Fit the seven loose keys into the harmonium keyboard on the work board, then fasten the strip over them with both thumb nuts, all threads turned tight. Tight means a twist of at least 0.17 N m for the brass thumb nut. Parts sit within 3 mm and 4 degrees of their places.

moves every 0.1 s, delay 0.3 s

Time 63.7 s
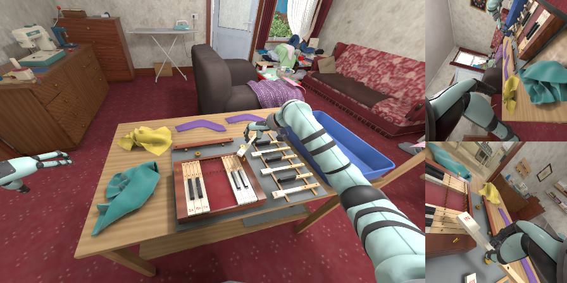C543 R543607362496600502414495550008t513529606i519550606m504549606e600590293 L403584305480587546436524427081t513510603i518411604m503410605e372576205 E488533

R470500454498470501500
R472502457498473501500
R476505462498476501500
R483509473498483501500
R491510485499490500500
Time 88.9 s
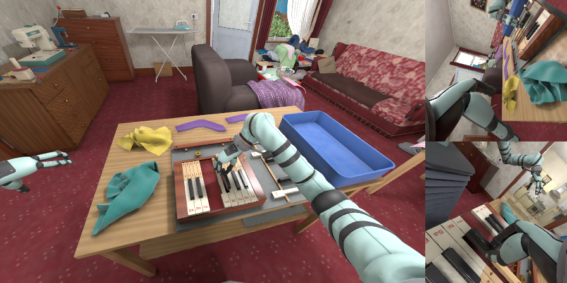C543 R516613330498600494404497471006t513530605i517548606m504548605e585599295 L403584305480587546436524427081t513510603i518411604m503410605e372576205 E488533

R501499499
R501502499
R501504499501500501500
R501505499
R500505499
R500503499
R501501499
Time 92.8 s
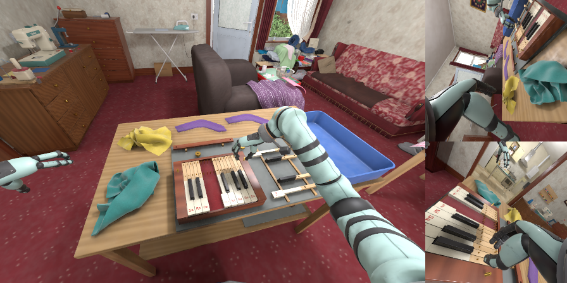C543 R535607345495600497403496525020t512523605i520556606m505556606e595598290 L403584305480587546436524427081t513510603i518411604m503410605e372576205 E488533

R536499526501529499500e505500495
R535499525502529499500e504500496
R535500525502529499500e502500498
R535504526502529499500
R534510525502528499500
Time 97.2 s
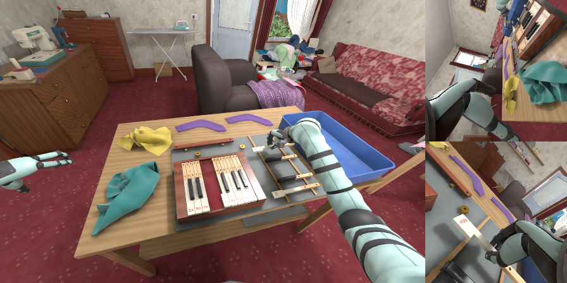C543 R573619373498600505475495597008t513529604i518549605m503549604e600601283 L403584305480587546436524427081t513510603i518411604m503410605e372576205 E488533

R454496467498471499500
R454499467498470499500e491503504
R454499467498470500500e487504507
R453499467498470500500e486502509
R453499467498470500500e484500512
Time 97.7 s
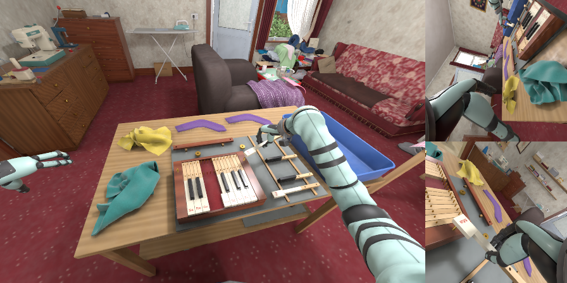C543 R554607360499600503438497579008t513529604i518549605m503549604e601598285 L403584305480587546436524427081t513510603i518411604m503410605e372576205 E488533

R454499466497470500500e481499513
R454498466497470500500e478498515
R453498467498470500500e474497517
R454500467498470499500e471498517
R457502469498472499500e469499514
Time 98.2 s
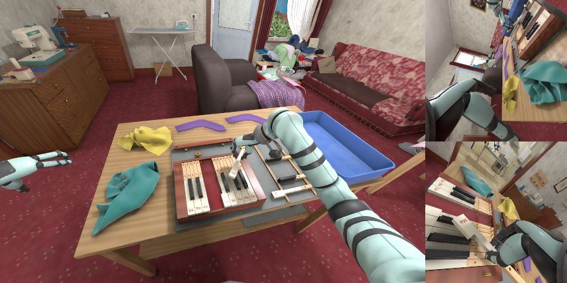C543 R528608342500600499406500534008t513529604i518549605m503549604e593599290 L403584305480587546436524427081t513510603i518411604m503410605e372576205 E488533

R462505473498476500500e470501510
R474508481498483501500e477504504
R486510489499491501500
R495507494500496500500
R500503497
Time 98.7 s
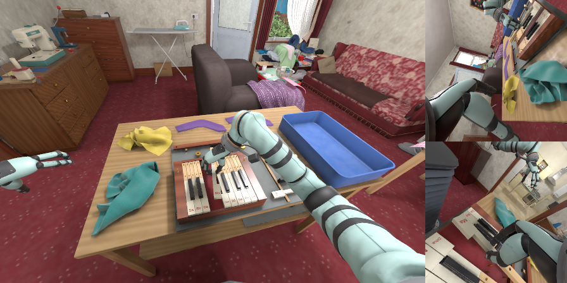C543 R505609326503600497402503482008t513529604i518549605m503549604e579598298 L403584305480587546436524427081t513510603i518411604m503410605e372576205 E488533

R501501499
hold
hold
hold
R501500500498499500500
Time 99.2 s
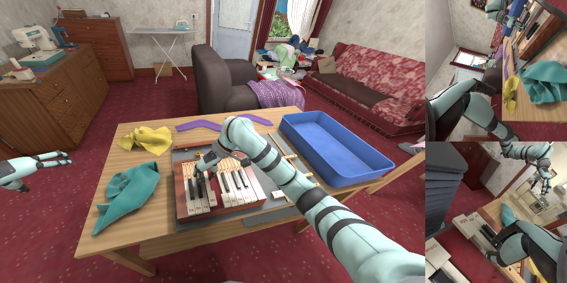C543 R501613323504600496404502473008t513529604i518549605m503549604e575600297 L403584305480587546436524427081t513510603i518411604m503410605e372576205 E488533

R501501500497498500500
R501501500497498499500
R501501500498498499500
hold
R501499499499499500500
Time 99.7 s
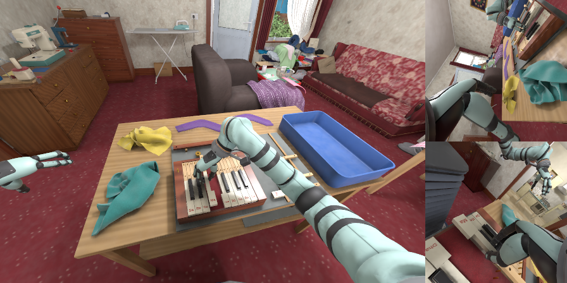C543 R501614323504600493404502471008t513529604i518549605m503549604e575600298 L403584305480587546436524427081t513510603i518411604m503410605e372576205 E488533

hold
hold
hold
R502501498
R503503497501500500500
R502505498
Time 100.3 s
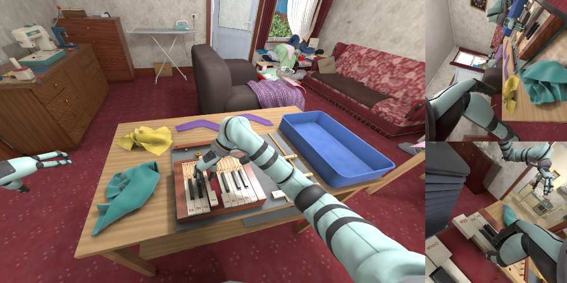C543 R501614323505599491405502469008t513529604i518549605m503549604e574599298 L403584305480587546436524427081t513510603i518411604m503410605e372576205 E488533

R501505499
R501503499
hold
hold
hold
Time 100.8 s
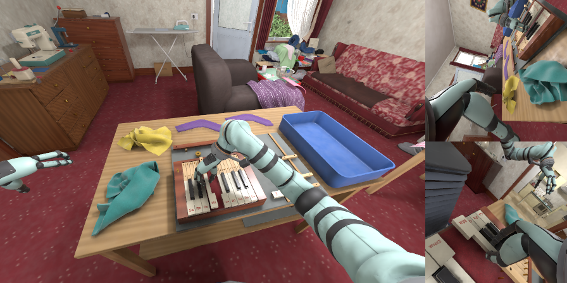C543 R501617322505600492405502469008t513529604i518549605m503549604e575601297 L403584305480587546436524427081t513510603i518411604m503410605e372576205 E488533

Rt498490500i500507500m500509500
Rt498487499i499507500m500508499
Rt498486498i499507499m500508498
Rt499494499i500504500m500503500
Rt500502501i501500501m500500502
Rt500505502i501498501m500498503
Rt500505501m500497502
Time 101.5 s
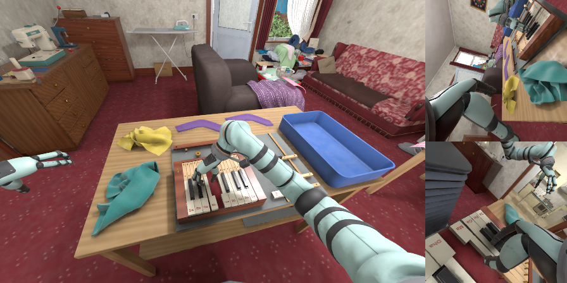C543 R501617322505600492405502469025t511518604i517556605m503556603e575601297 L403584305480587546436524427081t513510603i518411604m503410605e372576205 E488533

Rm501497502
Rt500502500m501497501
Rm500499500
Rm500501499
hold
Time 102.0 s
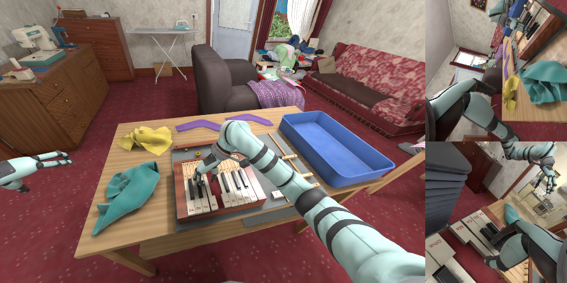C543 R501617322505600492405502469021t511521605i518555605m503554605e575601297 L403584305480587546436524427081t513510603i518411604m503410605e372576205 E488533

R501498499t501499500i502503500m502505500
R502492498500501501500t501493500i502509500m502510500
R503487494500501502500t501491500i502510500m501511500
R506489485501502507500i501508500e509510489
R508494475501503512500e514523475
R510498470500504513500m500501500e516527467
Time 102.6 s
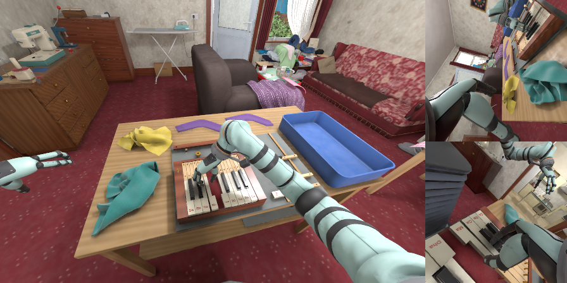C543 R501616322504600492405502470025t512520605i519558605m505558605e575600297 L403584305480587546436524427081t513510603i518411604m503410605e372576205 E488533

R510500470500504513500e514526464
R509502475500503511500e510523466
R507505481500502508500
R503508490500501505500
R501509496
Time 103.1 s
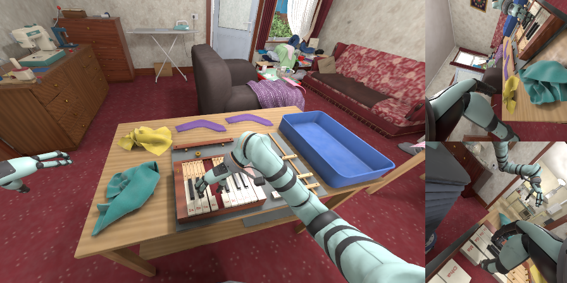C543 R504613310484599494404483476040t512513605i520566605m505566605e583611284 L403584305480587546436524427081t513510603i518411604m503410605e372576205 E488533

R501509499
R501508499
R499504499
R498500499
R497499499
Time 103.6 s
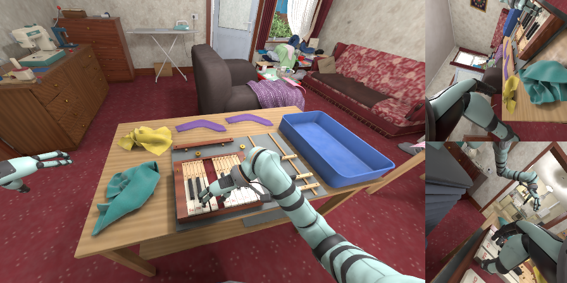C543 R506618305476597495406476478040t512513605i520566605m505566605e584617273 L403584305480587546436524427081t513510603i518411604m503410605e372576205 E488533

R497499498
hold
R501498499
R503494500
R504490500
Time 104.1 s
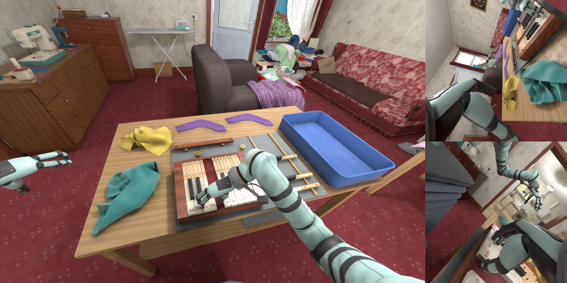C543 R504619305476597494406476478040t512513605i520566605m505566605e583618273 L403584305480587546436524427081t513510603i518411604m503410605e372576205 E488533

R503487499
R501486499
R501490500e498497505
hold
hold
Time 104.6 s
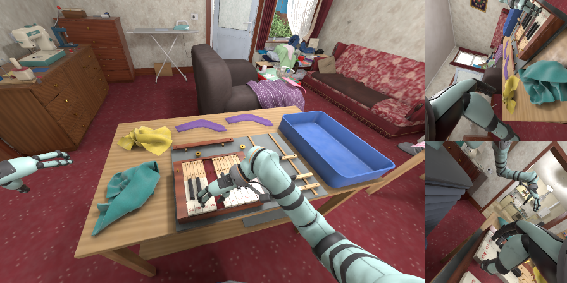C543 R505616305476597495406476478041t512512605i520566605m505566605e584616275 L403584305480587546436524427081t513510603i518411604m503410605e372576205 E488533

R501499499
hold
hold
R505488500500503500500t500506500i500495500m500495500
R513479502500507499500
R530483506499516498500i500495500m500495500
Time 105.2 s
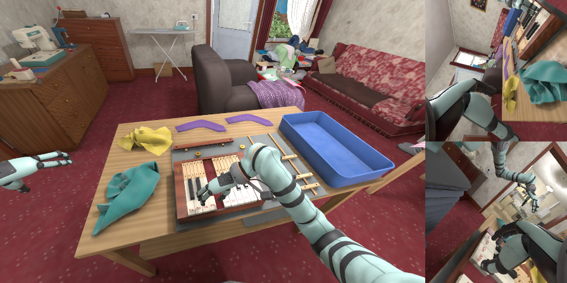C543 R505614305476597494406476477041t512512605i520566605m505566605e584616276 L403584305480587546436524427081t513510603i518411604m503410605e372576205 E488533

R546491510498526497500t500505500i500495500m500495500e534496479
R553496511498530497500t500505500i500495500m500495500e535498470
R554498511498530497500t500502500i500498500m500498500e533497468
R554499512498530496500t501508498i499496499m500496499e529495468
R553500513498531496500t500502500i500499500m500499500e525494469
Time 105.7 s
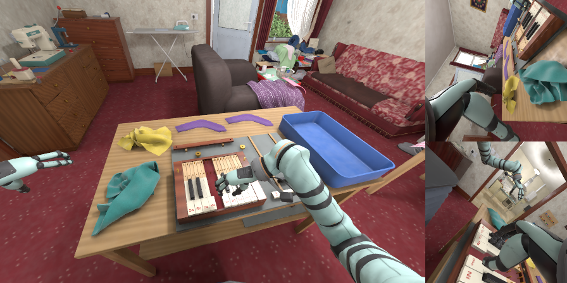C543 R520607308479598499402479507027t512519605i520559605m505559605e595612273 L403584305480587546436524427081t513510603i518411604m503410605e372576205 E488533

R553500512498531496500t501507498i500496499m500497499e521493471
R554499512498530496500t501513496i499493498m500494498e518493474
R554499512498531496500t500498500i500501500m500500501e514493477
R553500512498531496500m500502501e512493481
R553503513498531496500e509495484
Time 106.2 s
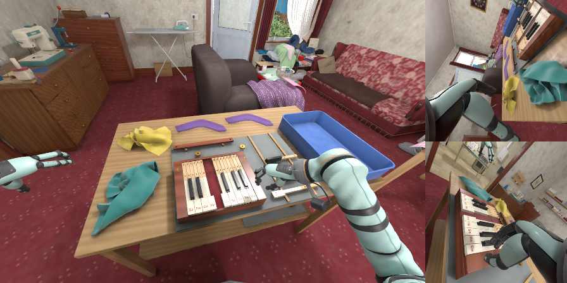C543 R550607316487599505422486561016t513526604i520554605m505555605e610610256 L403584305480587546436524427081t513510603i518411604m503410605e372576205 E488533

R551508512498530496500e503499485
R542521510498524496500e492510484
R529532506499516497500e482518483
R515531502499509498500
R505523500
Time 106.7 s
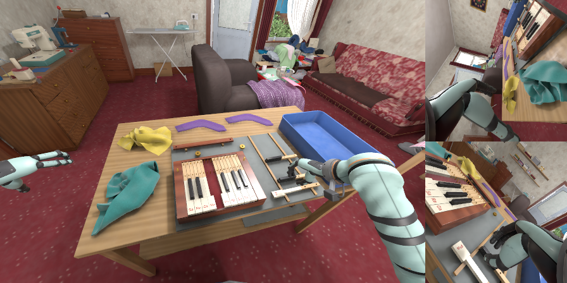C543 R578610323496600506465493594020t513523604i520556605m505555605e616607245 L403584305480587546436524427081t513510603i518411604m503410605e372576205 E488533

R501513499
R501504499
hold
hold
hold
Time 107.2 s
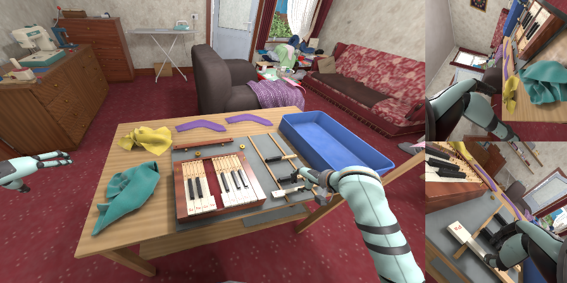C543 R584623324499600505476495597020t513523604i520556605m505556605e609614238 L403584305480587546436524427081t513510603i518411604m503410605e372576205 E488533

R500508500501501500500
R501517500
R502516499
R501512499e490507494
R500506499
hold
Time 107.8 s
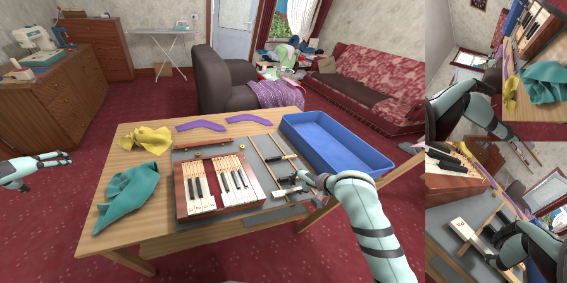C543 R584628325499600505477494597020t513523604i520556605m505556605e607616236 L403584305480587546436524427081t513510603i518411604m503410605e372576205 E488533

hold
hold
Rt500507500i498493500m498493500
hold
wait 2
Rt500504500i500497500m500497499
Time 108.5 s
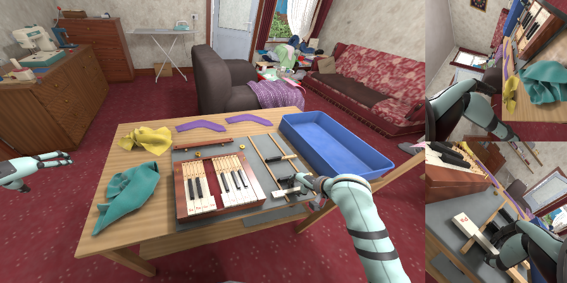C543 R584630325499600506477494597018t513524604i519555605m505554605e604617235 L403584305480587546436524427081t513510603i518411604m503410605e372576205 E488533

Rt500506500i499496500m501496499
Rt500508500i499495500
Rt500509499i499494499m501495498
Rt501510498
Rt500510496i500495498m500495497
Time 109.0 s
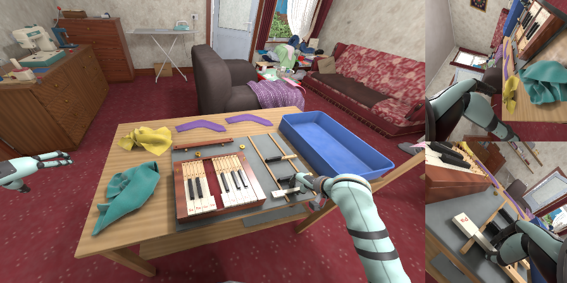C543 R584630325499600506477494597009t513528605i518550606m504549606e604617235 L403584305480587546436524427081t513510603i518411604m503410605e372576205 E488533

hold
hold
hold
hold
R501487499
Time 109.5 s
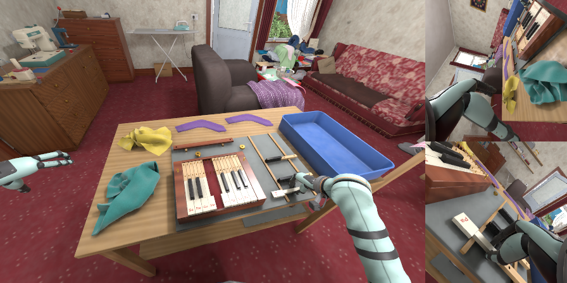C543 R584630325499600506477494597008t513529605i517549606m504549605e604617235 L403584305480587546436524427081t513510603i518411604m503410605e372576206 E488533

R500473499
R497459500501498501500
R492452500500494501500e525478525
R476461499500485500500e520479530
R461474499500477500500e511483532
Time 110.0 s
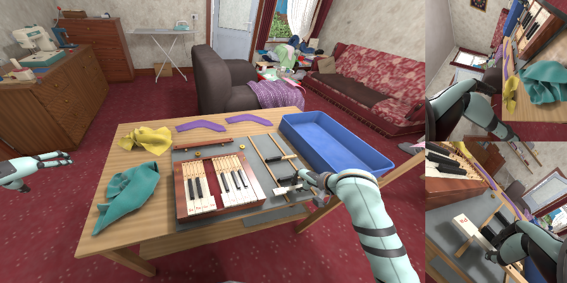C543 R584623325499600506477494597008t513528605i517549606m504549605e607615237 L403584305480587546436524427081t513510603i518411604m503410605e372576205 E488533

R454486500499473500500e502490532
R452494500499471500500e494496532
R451498499500470501500e489499533
R451498499500470501500e485500534
R451498499499470501500e481500536
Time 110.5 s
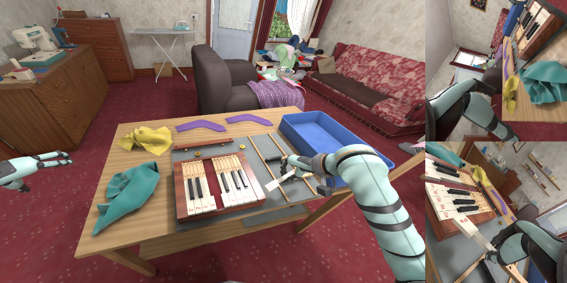C543 R566608325498600505443495582008t513528605i517549606m504549605e615606253 L403584305480587546436524427081t513510603i518411604m503410605e372576205 E488533

R451499500499470501500e477499538
R451499500500470501500e473499538
R450498499500470501500e468498537
R450498499500471501500e464497536
R451500499500471501500e461496534
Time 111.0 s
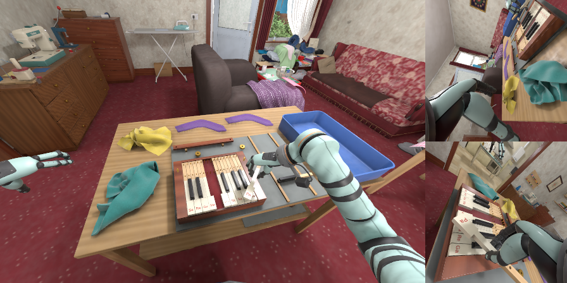C543 R539608325496600501408496539008t513528605i517549606m504549605e607604272 L403584305480587546436524427081t513510603i518411604m503410605e372576205 E488533

R454503499500472501500e460498529
R460507499500476501500e461499522
R473511499500484500500e471503510
R486511499500491501500e483505501
R495507499
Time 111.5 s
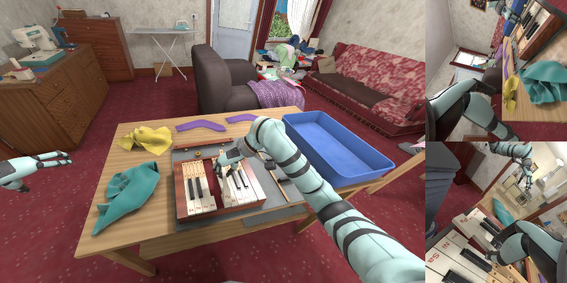C543 R513609324496600498401496487008t513528605i517549606m504549605e588602290 L403584305480587546436524427081t513510603i518411604m503410605e372576205 E488533

R500503499
R501501499
hold
hold
hold
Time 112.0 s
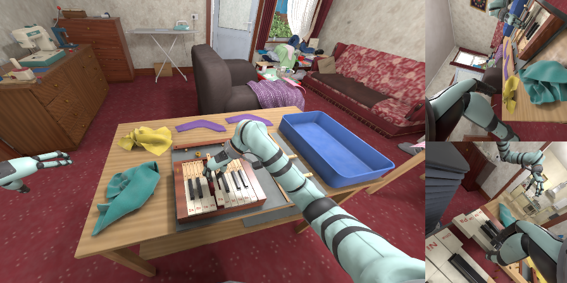C543 R507614324495600497403495475008t513528605i517549606m504549605e580604292 L403584305480587546436524427081t513510603i518411604m503410605e372576205 E488533

R501501500500499499500
R501503500498499498500
R500504500498499498500
R500505500498499498500
R501506499
R501507499
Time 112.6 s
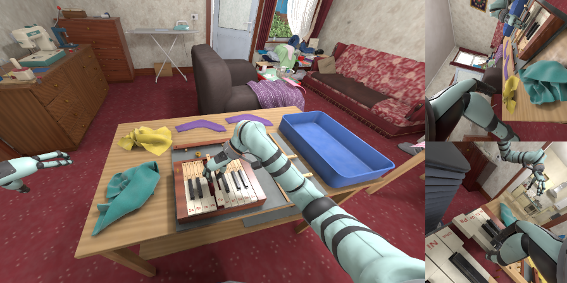C543 R507615324497600496403496474008t513528605i517549606m504549605e580604293 L403584305480587546436524427081t513510603i518411604m503410605e372576205 E488533

R501505499
hold
hold
hold
R501501499
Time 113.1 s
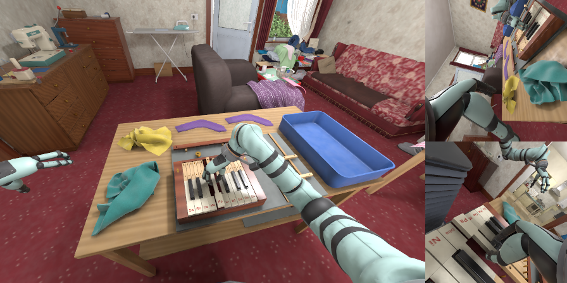C543 R507619324499600494404497474008t513528605i517549606m504549605e579605292 L403584305480587546436524427081t513510603i518411604m503410605e372576205 E488533

R501503499500500501500
hold
R501500499
hold
hold
hold
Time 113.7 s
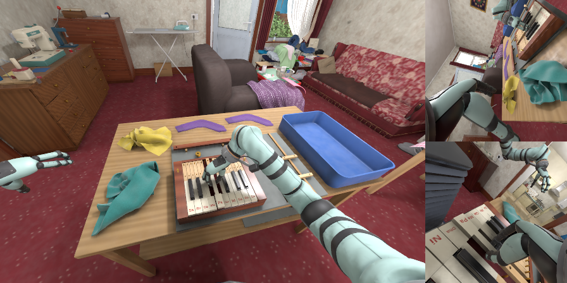C543 R507620324498600494404497474008t513528605i517549606m504549605e579606291 L403584305480587546436524427081t513510603i518411604m503410605e372576205 E488533

Rt498488499i500506500m500509500
Ri500508500m500508499
Rt499488499m501508499
Rt499487498i500503500m500505500
Rt499485500i500499501m500504502
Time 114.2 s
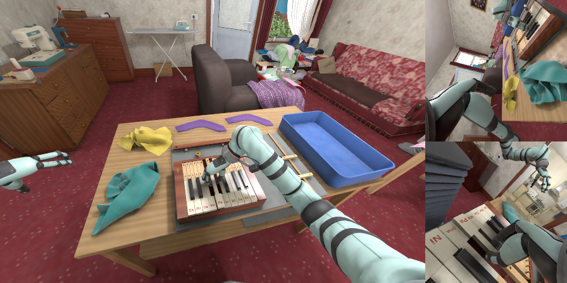C543 R507620324498600494404497474014t512525605i517551606m504552605e579606291 L403584305480587546436524427081t513510603i518411604m503410605e372576205 E488533

Rt500485501i500496501m500501503
R502500500t500487502i500493500m500497502
Ri500496500m499496502
Ri500500499m499497502
Ri500503500
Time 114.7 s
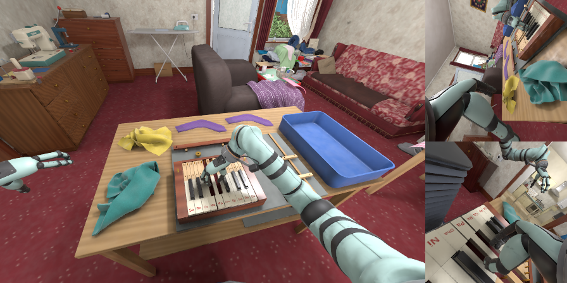C543 R507620324498600494404496474023t512518603i517553607m504555605e579606291 L403584305480587546436524427081t513510603i518411604m503410605e373576205 E488533

Rm500502500
Rm501504498
R504499500t501501501i503503499m502503498
R503488500t501503501
R505476501501501501500t501503501m501501500e504490508
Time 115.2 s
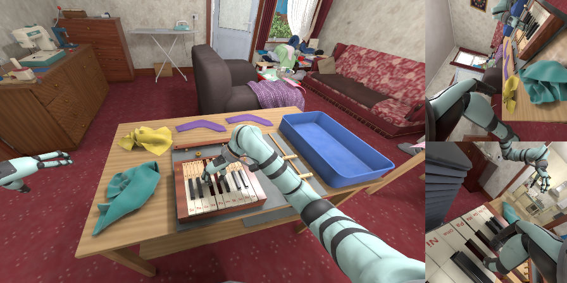C543 R507620325498600494404496474021t512518603i517552606m503552606e579606292 L403584305480587546436524427081t513510603i518411604m503410605e373576205 E488533

R516471505506509503500t500501500e513495500
R529473511511517506500t501506499i499497499m500497499e524503487
R538483515513522508500t500502500i500501500m500500501e525513475
R542493517513524508500t500506500i500498500m500498500e520520466
R544498518512526507500t501512497i499495499m500495498e514523463
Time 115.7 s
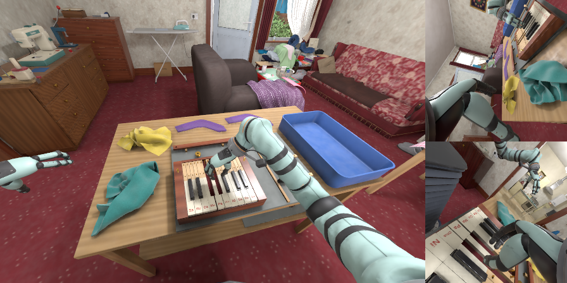C543 R512610326495600501402495483021t513521604i520555605m505555605e582603292 L403584305480587546436524427081t513510603i518411604m503410605e373576205 E488533

R545500520511527506500t500500501i500501500m500501500e508522463
R547501521509528506500e505518468
R549500522505529505500e503513475
R549499523500530504500e502506486
R548499524496530503500e504500496
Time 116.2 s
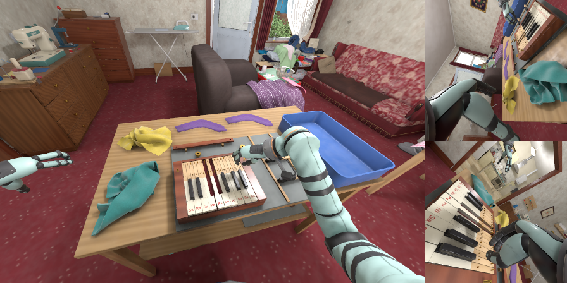C543 R534607338488595527406480527011t513528604i519552605m505552604e592613275 L403584305480587546436524427081t513510603i518411604m503410605e372576205 E488533

R547500523492529503500e506494505
R546500523488528503500e508489512
R544500523487527502500e508485516
R542504522487526502500e507486516
R537515518489523502500e502493510
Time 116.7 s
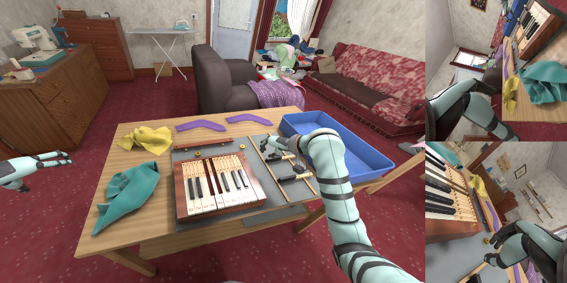C543 R561607351496597525436479574018t513524605i520555605m505555605e595614269 L403584305480587546436524427081t513510603i518411604m503410605e372576205 E488533

R529526514492518501500e496500504
R517525508495510500500
R506520502498504499500
R501512499
hold
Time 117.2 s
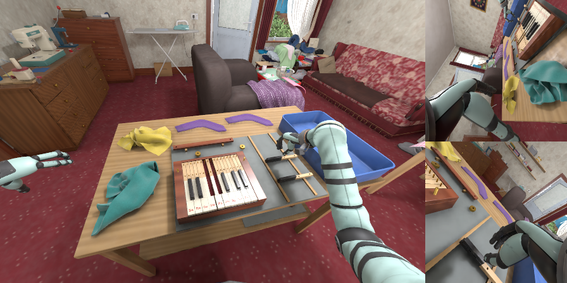C543 R580616361498600505471494595018t513524605i520555605m505555605e598610275 L403584305480587546436524427081t513510603i518411604m503410605e372576205 E488533

hold
hold
R501499500
hold
R500499499
hold
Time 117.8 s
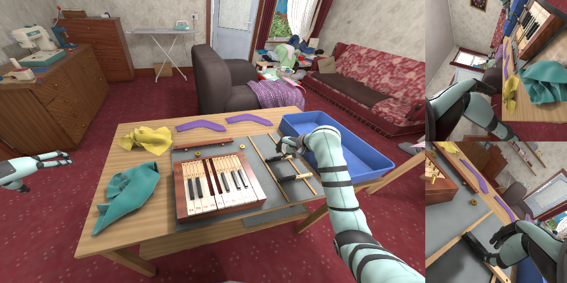C543 R580620361499600504472496596018t513524605i520555605m505555605e597611273 L403584305480587546436524427081t513510603i518411604m503410605e372576205 E488533

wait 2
R500507501501503500500
R499516503502505501500
R499516502
R500511500
R500505499
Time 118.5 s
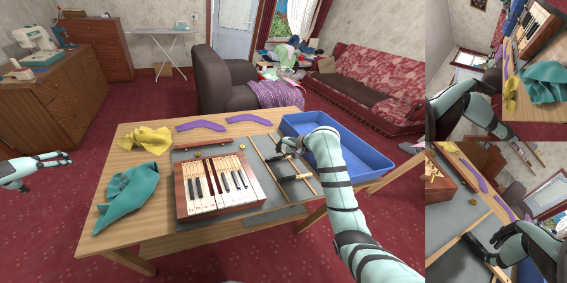C543 R580622361499600505474495596018t513524605i520555605m505555605e596612273 L403584305480587546436524427081t513510603i518411604m503410605e372576205 E488533

R500501499500501500500
hold
hold
Rt501507499i498494500m498494500
Rt501507500i498493500m498493500
